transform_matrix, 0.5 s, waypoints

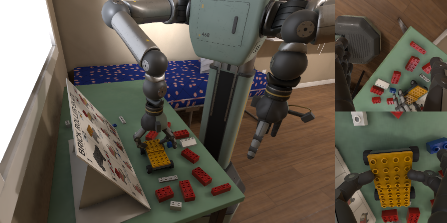R 493 -22 45, 0 -1 -100, -84 54 0, 50, tips 0 -36 132, 23 77 145, 0 32 131, -23 77 145. L 378 298 171, -1 0 -100, 100 -1 -1, 126, tips 0 76 145, 23 -74 147, 0 -74 147, -23 -74 147. Base. Camera 927 355 530, -70 -51 -50, -62 79 5
right matrix: -0.539 -0.843 -0.002 0.493 -0.843 0.539 -0.009 -0.022 0.009 -0.003 -1.000 0.045; gripper: 0.050; thumb: 0.000 -0.036 0.132; index: 0.023 0.077 0.145; middle: 0.000 0.032 0.131; ring: -0.023 0.077 0.145
left matrix: 0.006 1.000 -0.005 0.378 1.000 -0.006 -0.005 0.298 -0.005 -0.005 -1.000 0.171; gripper: 0.126; thumb: 0.000 0.076 0.145; index: 0.023 -0.074 0.147; middle: 0.000 -0.074 0.147; ring: -0.023 -0.074 0.147
base: 0.000 0.000 0.000

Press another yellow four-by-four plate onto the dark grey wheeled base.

right matrix: -0.539 -0.842 -0.001 0.493 -0.842 0.539 -0.010 -0.022 0.009 -0.004 -1.000 0.042; gripper: 0.035; thumb: 0.000 -0.021 0.126; index: 0.023 0.078 0.145; middle: 0.000 0.012 0.123
